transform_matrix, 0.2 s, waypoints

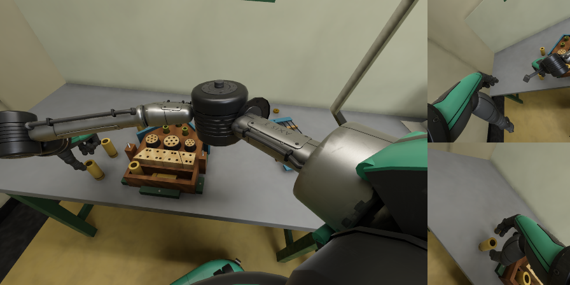R 532 132 100, 0 1 -100, 97 -24 0, 40, tips 15 20 124, 24 75 125, 6 74 125, -10 40 66, -21 39 59. L 409 331 396, 0 0 -100, -99 16 0, 96, tips 15 12 123, 21 -106 124, 4 -106 125, -13 -107 122, -28 -104 102. Base. Head -28 43. Camera 114 -39 504, 58 -34 -74, -46 -88 4
right matrix: 0.243 0.970 0.000 0.532 0.970 -0.243 0.007 0.132 0.007 -0.002 -1.000 0.100; gripper: 0.040; thumb: 0.015 0.020 0.124; index: 0.024 0.075 0.125; middle: 0.006 0.074 0.125; ring: -0.010 0.040 0.066; little: -0.021 0.039 0.059
left matrix: -0.163 -0.987 0.003 0.409 -0.987 0.163 -0.002 0.331 0.001 -0.003 -1.000 0.396; gripper: 0.096; thumb: 0.015 0.012 0.123; index: 0.021 -0.106 0.124; middle: 0.004 -0.106 0.125; ring: -0.013 -0.107 0.122; little: -0.028 -0.104 0.102
base: 0.000 0.000 0.000
head: -0.486 0.750

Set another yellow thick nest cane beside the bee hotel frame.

right matrix: 0.243 0.970 0.001 0.532 0.970 -0.243 0.007 0.132 0.007 -0.001 -1.000 0.083; gripper: 0.034; thumb: 0.015 0.024 0.124; index: 0.024 0.072 0.125; middle: 0.006 0.072 0.125; ring: -0.010 0.040 0.065; little: -0.021 0.039 0.058
left matrix: -0.163 -0.987 0.003 0.410 -0.987 0.163 -0.001 0.331 0.001 -0.003 -1.000 0.396
